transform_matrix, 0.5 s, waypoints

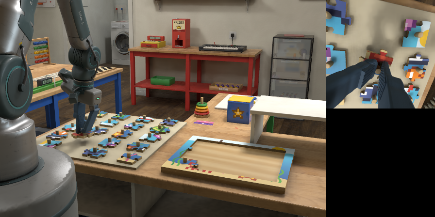R 476 184 50, 0 14 -99, 0 99 14, 9. Base. Camera -434 -660 461, 83 49 -27, 50 -86 0
matrix: -1.000 0.003 0.003 0.476 0.004 0.990 0.140 0.184 -0.002 0.140 -0.990 0.050; gripper: 0.009
base: 0.000 0.000 0.000

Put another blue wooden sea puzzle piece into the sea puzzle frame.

matrix: -0.998 -0.061 -0.012 0.475 -0.063 0.987 0.146 -0.004 0.003 0.147 -0.989 0.068; gripper: 0.000
